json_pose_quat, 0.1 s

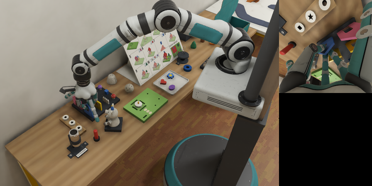R 619 375 79, 0 0 -100, -25 -97 0, 6, tips 0 -12 148, 112 -36 129, 7 8 148, -7 8 148, -111 -36 131. Base. Camera -31 1097 1083, 33 -64 -70, -89 -46 0
{"arm": {"position": [0.619, 0.375, 0.079], "rotation": [0.002, -0.992, 0.126, 0.000], "gripper": 0.006, "thumb": [0.000, -0.012, 0.148], "index": [0.112, -0.036, 0.129], "middle": [0.007, 0.008, 0.148], "ring": [-0.007, 0.008, 0.148], "little": [-0.111, -0.036, 0.131]}, "base": [0.000, 0.000, 0.000]}

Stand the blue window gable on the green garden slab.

{"arm": {"position": [0.619, 0.374, 0.090], "gripper": 0.000, "thumb": [0.000, -0.001, 0.141], "index": [0.107, -0.035, 0.134], "middle": [0.000, 0.001, 0.141], "ring": [0.000, 0.000, 0.141], "little": [-0.107, -0.035, 0.134]}}
